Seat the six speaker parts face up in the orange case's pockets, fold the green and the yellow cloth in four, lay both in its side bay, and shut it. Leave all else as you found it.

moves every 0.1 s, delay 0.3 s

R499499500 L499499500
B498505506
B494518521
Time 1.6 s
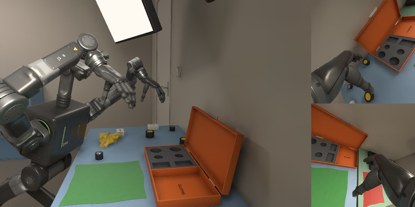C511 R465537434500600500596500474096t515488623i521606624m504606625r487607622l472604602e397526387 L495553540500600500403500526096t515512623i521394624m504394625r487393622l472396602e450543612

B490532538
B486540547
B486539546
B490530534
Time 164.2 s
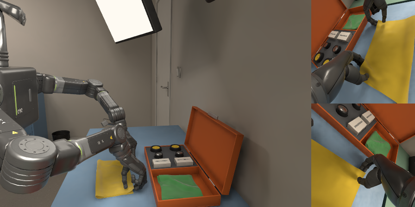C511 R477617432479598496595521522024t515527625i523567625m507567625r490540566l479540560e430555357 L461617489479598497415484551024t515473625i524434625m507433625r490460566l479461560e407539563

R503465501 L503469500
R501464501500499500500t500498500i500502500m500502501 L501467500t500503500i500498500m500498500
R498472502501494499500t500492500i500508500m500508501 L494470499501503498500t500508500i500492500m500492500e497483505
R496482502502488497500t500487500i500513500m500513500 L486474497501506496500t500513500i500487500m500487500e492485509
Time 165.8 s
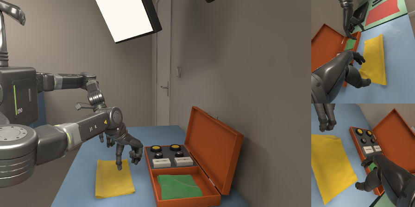C511 R473595435496600497563505577058t515510625i523583625m507583626r490540566l479540560e427545347 L442593485500600500432500573057t515489625i524417625m507417625r490460566l479461560e395529574

R497497501501494499500
hold
hold
R498502506500495500500 L499503493500504500500
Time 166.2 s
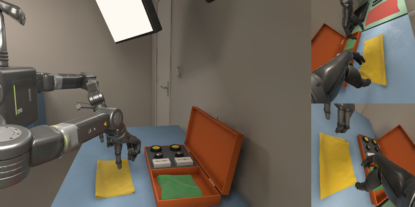C511 R471593436500600500546500589058t515510625i523583625m507583626r490540566l479540560e426545345 L442593485500600500432500573057t515489625i524417625m507417625r490460566l479461560e395529574

R496506513500489500500 L499507486500508500500
R495510518500485500500 L499510480500511500500
R495511520500484500500 L499511477500513500500
R494511521500483500500 L498512475500515500500
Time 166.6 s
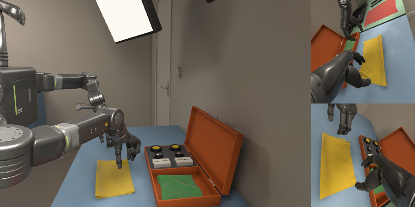C511 R471595438500600500539500592058t515510625i523583625m507583626r490540566l479540560e427546347 L441595482500600500436500577057t515489625i524417625m507417625r490460566l479461560e398530572

R493510521500483500500 L498513475500515499500
R494510521501483500500 L499512475500514499500
R494511521501482500500 L499512475500514500500e521502480
R494512520500482500500 L499513477500514500500e520502479
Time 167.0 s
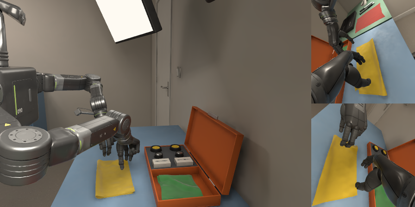C511 R469599446500600499518500598058t515510625i523583625m507583626r490540566l479540560e431548353 L441600473500600500451500587057t515489625i524417625m507417625r490460566l479461560e404532567

R495512519500483500500 L499514480500513500500
R495512517500485500500 L499514483499510500500
R496513514500488500500 L499514488499506500500
R496517511500493500500 L499516491
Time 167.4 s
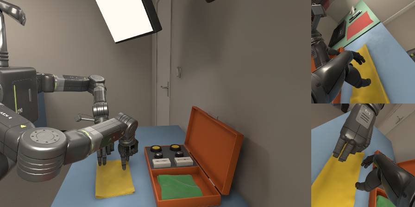C511 R468605455500600500492500600058t515510625i523583625m507583626r490540566l479540560e435552362 L441606463500600501470499595057t515489625i524417625m507417625r490460566l479461560e412533558

R496520509e501507512 L500518493
R498520507 L500517494
R498517505 L500514496500500499500
R499511502 L499508498
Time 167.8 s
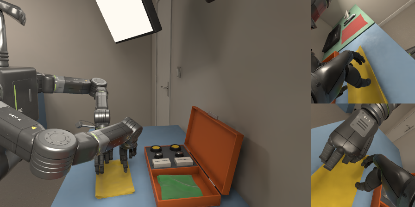C511 R466613461499600500477500597058t515510625i523583625m507583626r490540566l479540560e437557372 L441614458500600500478500597057t515489625i524417625m507417625r490460566l479461560e416539552

hold
hold
hold
R499500500 L500500500
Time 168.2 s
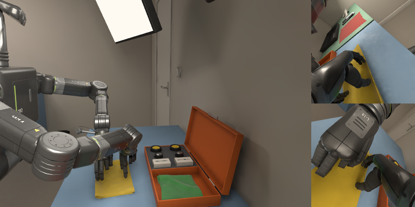C511 R466618463500600500477500597058t515510625i523583625m507583626r490540566l479540560e436559374 L441618457500600500478500597057t515489625i524417625m507417625r490460566l479461560e417541550

R499502500 L500502500
R499503500 L499504500
R499504499 L499504500
R499504499t500506500i500495500m500495500 L499504500t500494500i500505500m500505500
R499504499
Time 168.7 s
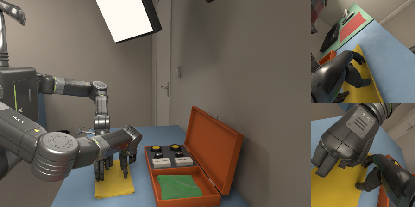C511 R466619463500600500478500597058t515510625i523583625m507583626r490540566l479540560e436559374 L441618457500600500478500597057t515489625i524417625m507417625r490460566l479461560e417542550

R499505499i500495500 Li500505500m500505500
Rt500505500i500495500m500495500 Lt500495500i500505500m500505500
Ri500495500m500495500 Li500505500m500505500
Ri500495500m500495500 Lm500505500
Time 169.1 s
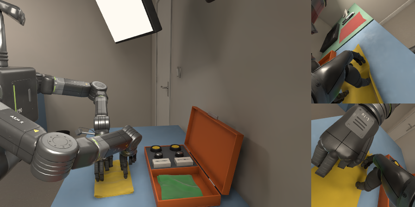C511 R466619463500600501478499597052t515512625i523579625m507579625r490540566l479540560e436559374 L441619456501600500478501597051t515487625i524421625m506420625r490460566l479461560e417542550

Rt500505500i500495500m500495500 L499504501t501495500i500505500m500505500
Ri500495500m500496500 Lm500505500
R499504499t500505500i500495500m500496501 Lt501495499i500504500m500505500
Rt500506500i500495500m500496501 L499503501t501494499i500504500m500505500
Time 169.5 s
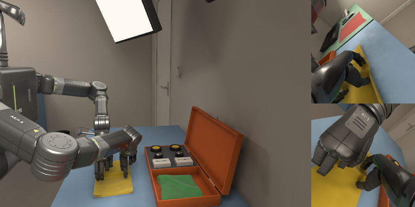C511 R466619463500600500478500598046t515513625i523574625m507574625r490540566l479540560e436559374 L441619456501600500478500597044t514485625i524425625m506426625r490460566l479461560e417542550

Rt500506500i500495500m500496500 Lt500494500i500504500m500505500
R499505499t500506500i500495500m500495500 Li500504500m500504500
Rt500506500i500495500m500495500 L499504502t500496500i500504500m500504500
Rt500507500i500495500 Lt500495500i500503500m500504500
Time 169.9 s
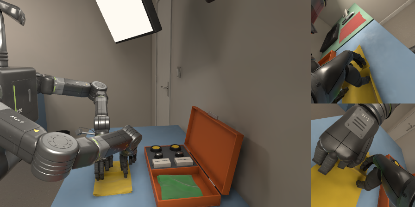C511 R466619463500600500478500597036t515517625i523568625m507568625r490540566l479540560e436559375 L441619456501600500478501597033t515479624i524431625m506432625r490460566l479461560e417542550

R499504499t500507499i500495500m500495500 Lt500495500i500503500m500504500
Rt500508499i500495500m500495500 Lt500495500i500503500m500504500
Rt500507500i500494500 Lt501495500i500503500m500504500
R499505499i500494500m500495500 L499503501t501494500i500503501m500504500
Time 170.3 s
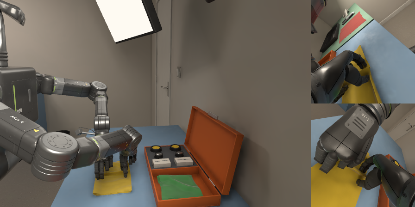C511 R466619463500600500478500598026t515521625i523562626m507562625r490540566l479540560e436559375 L441619456501600500478500597025t514476624i524435625m506436625r490460566l479461560e417542550

Rt500505500i500494500m500496500 Li500503501m500504501
Rt500507500i500494500m500496501 Lt500494500i500504500m500505500
Rt500507499i500494499m500496500 L498504501t500494500i500505500m500505500
R498504499t500507500i500493499m500495500 Lt500493500i500505500m500506500
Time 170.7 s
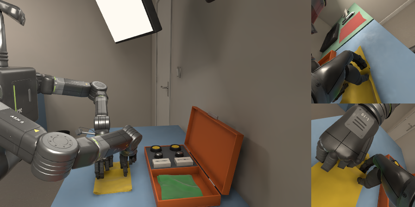C511 R466619463500600500478500597015t515526625i523556626m507557625r490540566l479540560e436559375 L441619457501600500478500597018t515473625i524438625m507440625r490460566l479461560e417542550

Rt500507500m500495500 Lt501493500i500505500m500505500
R499505499m500495500 Lt501493500i500505500m500506500
R499505499t500505499i499499500m499499500 Lt501492500i500505500m500506500
Rt500509498i499496499m499497499r500500498l500500498 Lt501497499i500506499m500504499
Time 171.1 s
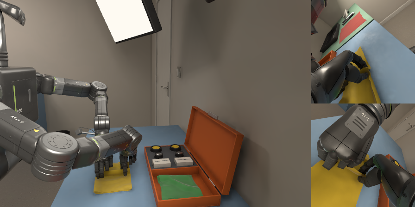C511 R466619463500600500478500597004t515531625i524550625m507552625r490540566l479540560e436559375 L441619456501600500478501597007t514467625i524444626m507446626r490460566l479461560e417542550

R499505499m499496498r500500497 Li500507499m499501499
Rt500509498l500500497 Lt501489497i499504499m499504498
Rr500501498 Lr500499498l500500498
R499504499r500501498l500500498 L499503501t502488498m500505499r500500497
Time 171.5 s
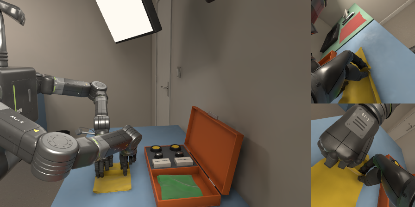C511 R466619463500600500478500597003t515532625i524549625m506551626r490540564l479540558e436559375 L441619456501600500478501597002t514466625i525449626m507449626r490460566l479461560e417542550

Li499502499l500500497
L499504501r500500497
Rr500500499 Ll500499498
Rl501501499 Lt502488497
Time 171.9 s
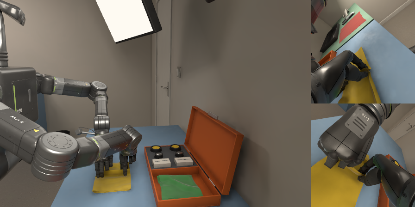C511 R466619463500600500478500597003t515532625i524549625m506550626r490541562l478540556e436559374 L441619456501600500478500597001t514465626i524449626m507449626r490460564l479461558e417542550

Lr500499499
hold
hold
Ll501500499
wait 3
R499492499500499500500 L498492501
R500479499 L499480501501499501500
R502467498501499499500 L502468498500498500500i500502499
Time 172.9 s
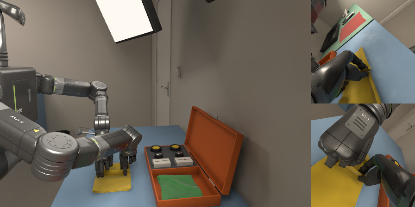C511 R466619463500600500478500597003t515532625i524549625m506550626r490541561l479541555e436559374 L441619456501600500478500597001t514466626i524450626m507449626r491459561l479460555e417542550

R503461496500500498500 L503462496500497500500
R508456493501502497500 L507457493501497498500m499506497e505475498
R512453491502503496500 L512454491502497495500i499502499e507472494
R515454488502504495500 L515453488502496495500t502487497e508472492
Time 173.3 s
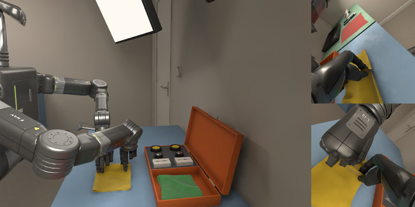C511 R467612462500600500476500597003t515532626i524549625m506551626r490541561l479541555e437556373 L442612457500600500476500597001t514466626i523450625m507448627r491459561l479460555e417538551

R517454486502504494500e503476487 L517454486501496495500e508474489
R522459482501504494500 L521458483501496494500e510477484
R526464478501505493500 L525464479500496493500e511481480
R531475474500506493500 L530474475498496492500
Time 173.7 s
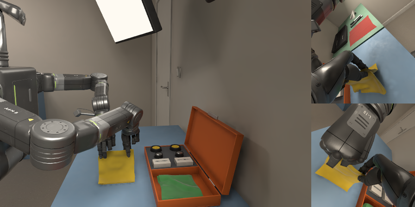C511 R472593459507600502480499598003t515532626i524549625m506551626r490541561l479541555e438548368 L446593453506600502471500596001t513466626i523451625m507448627r491459561l479460555e419527549

R534483470499506492500 L534482472496496492500
R535492468498505492500 L535491470495496492500
R537495467498506492500 L537496469495497492500
R537498467498506492500 L537499469495497492500
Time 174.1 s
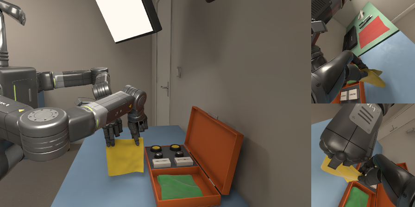C511 R483578449517599502488500599003t515532626i524549625m506551626r490541561l479541555e438539362 L457578444515599502466504594001t513466626i523451625m507448627r491459561l479460555e423520541

R536499468498505492500 L536499469495497492500e511508467
R536499468498505492500 L536499468495497491500
R536498468498506492500 L537499469496497491500
R536498468498506492500e499497498 L536500469495497492500
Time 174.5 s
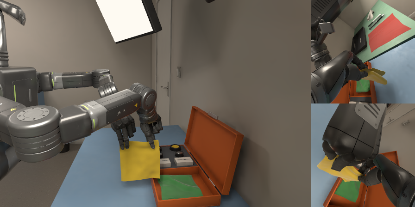C511 R498576434527596498496504600003t515532626i524549625m506551626r490541561l479541555e436538357 L473575430525597496462513592001t513465626i523451625m507448627r491459561l479460555e428523528

R537499468498506492500e501496500 L537499469495497492500e503522461
R537499468498506492500e502497503 L537500470495497492500e502523458
R537500471498505492500e504499508 L537502472495497492500
R536501476497503494500 L537503477495498493500
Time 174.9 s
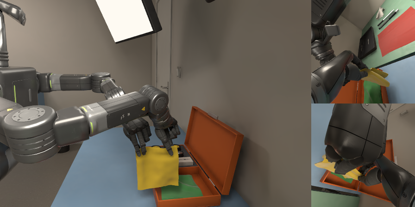C511 R514575419537593492505507600003t515532626i524549625m506551626r490541561l479541555e435537356 L489575415535593491460524589001t513465626i523451625m507448627r491459561l479460555e431526513

R535503482496502496500 L535504482495499495500
R530505489496501497500 L530506489496499497500
R524505494496500498500 L522506495497499498500e489508459
R512502498 L511503499e492502474
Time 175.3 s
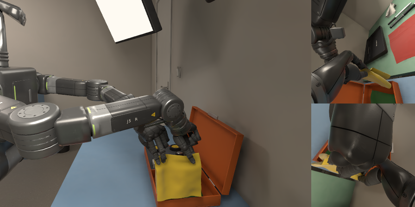C511 R530576405545588486513509599003t514532626i524549625m506551626r490541561l479541555e437536359 L505576402544589486459533585001t513465626i523451625m507448627r491459561l479460555e430534494

R503499500 Le496500488
hold
hold
hold
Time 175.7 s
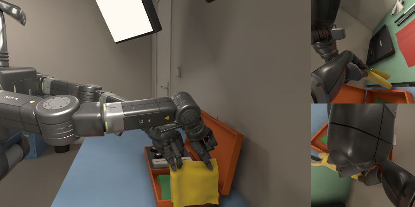C511 R541578401547587482513513598003t515532626i524549625m506551626r490541561l479541555e442534372 L515578398546587482459538583001t513465626i523451625m507447628r491459561l479460555e426536479

hold
hold
hold
hold
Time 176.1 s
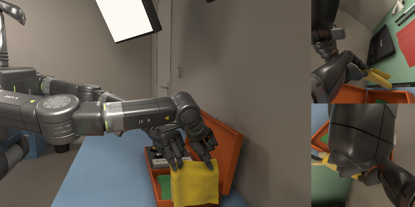C511 R541578401547586482513513598003t515532626i524549625m506551626r490541561l479541555e442534372 L515578398546587483459538583001t513465626i523451625m507447628r491459561l479460555e426536479

hold
L497499502499500500500
hold
hold
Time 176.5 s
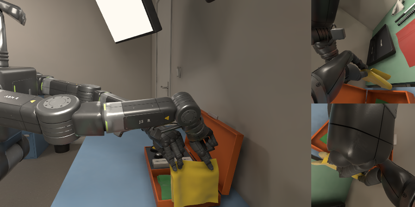C511 R541578401547586482513513598003t515532626i524549625m506551626r490541561l479541555e442534372 L515578398546587483459538583001t513465626i523451625m507447628r491459561l479460555e426537479

hold
L498498501
hold
L497498501
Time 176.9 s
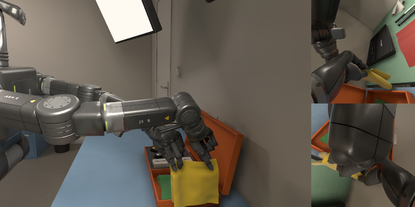C511 R541578401547586482513513598003t515532626i524549625m506551626r490541561l479541555e442534372 L515578398546587482460539583001t513465626i523451625m507447628r491459561l479460555e426537479

hold
hold
hold
hold
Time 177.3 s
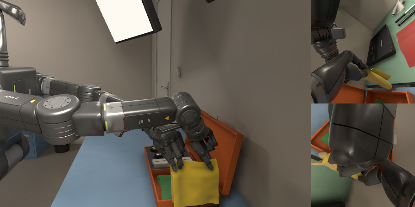C511 R541578401547586482513513598003t515532626i524549625m506551626r490541561l479541555e442534372 L515578398546587482459539583001t513465626i523451625m507447628r491459561l479460555e426537479

R497509505 L497509504500500499500
R496519510500501499500 L496519508
R495522518502501500500 L495522517501500499500
R494519525504500500500 L494519525503500500500
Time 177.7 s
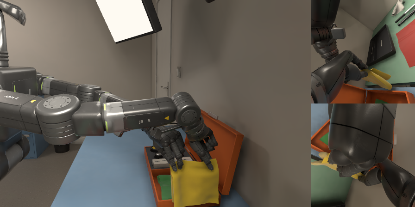C511 R541578401547586482513513598003t515532626i524549625m506551626r490541561l479541555e442534372 L515578398546587482460539583001t513465626i523451625m507447628r491459561l479460555e426537479

R493516531505500500500 L492517531504500501500
R492515532505500501500 L491515533504500501500e503508534
R492514532505500501500 L491514533505500501500e500512533
R492515532505500501500 L491514532506500501500
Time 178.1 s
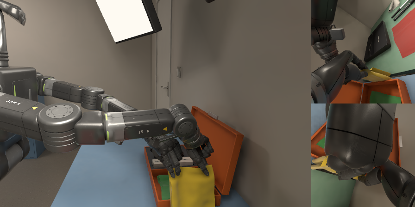C511 R539589411547587485514509599003t514532626i524549625m506551626r490541561l479541555e442541374 L514589407547587485460536584001t513465626i523451625m507447627r491459561l479460555e428541490

R493515531506500501500 L492515531506500501500
R493516530507500501500 L492516530506500501500
R493517528506500501500 L493517529506500501500
R493517526506500501500 L493517527506500501500
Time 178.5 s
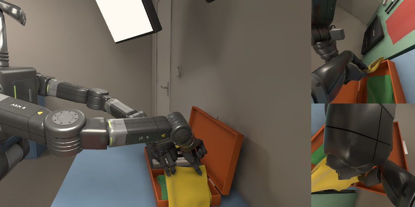C511 R537596425545589493514501599003t514532626i524549625m506551626r490541561l479541555e442546380 L511596421546588492460529587001t513465626i523451625m507447627r491459561l479460555e429545504

R494516524505500500500 L494517523505500502500
R494516520504500500500 L494516520504500501500
R495516519504500500500 L495516519504500501500
R495516518503500500500 L495515518504500501500
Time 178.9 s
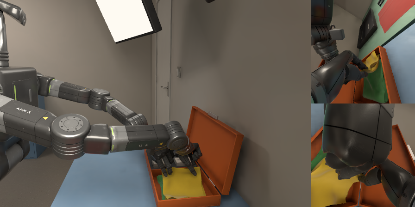C511 R536603435544590500514494599003t514532626i524549625m506551626r490541561l479541555e442550385 L510603432545589499459522589001t513465626i523451625m507447627r491459561l479460555e429546510

R495514517503500500500 L495514517503500501500
R495512514503500500500 L495512514502500500500
R496507509 L497507509502500500500
R498501503500500500500 L498502503
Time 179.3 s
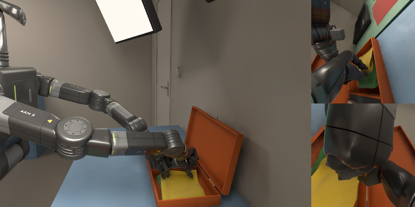C511 R535611444544590505514488598003t514532626i524549625m506551626r490541561l479541555e441554393 L509611440544590504459516590001t513465626i523451625m507447627r491459561l479460555e427549515

hold
hold
hold
hold
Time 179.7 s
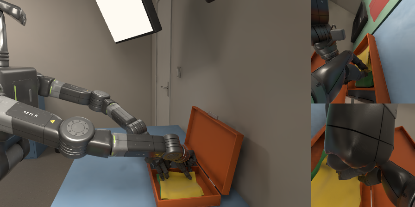C511 R534613446544590506514487598003t514532626i524549625m506551626r490541561l479541555e441555397 L508613443544590506459514590001t513466626i523451625m507447627r491459561l479460555e427550516

R498497501 Le501496500
L498497500
hold
hold
hold
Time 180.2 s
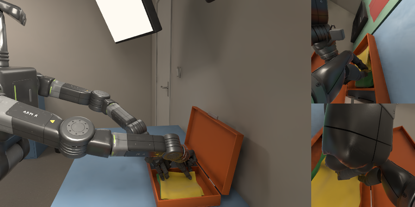C511 R534613447544590506514487598003t514532626i524549625m506551626r490541561l479541555e441555396 L508613443544590506459514590001t513466626i523451625m507448627r491459561l479460555e427550516

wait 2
Rt501508497i499498499m500497498 Lt503489497i500499500m499505497l500500501
Rt501504498i500505500m500504499r500500502l500500502 Lt502495498i501491502m499498498r499500502l500500502
Rt501499499i500513501m500511499r499501503l501498503 Lt502503498i501487501m500491498r499500503l500501504
Rt501497500i501514501m500512500r499500504l500498503 Lt502506498i501486500m500489498r500499503l500501504
Rt500495500i499512500m500510500r500500502l500499503 Li500493498m500490499r500500502
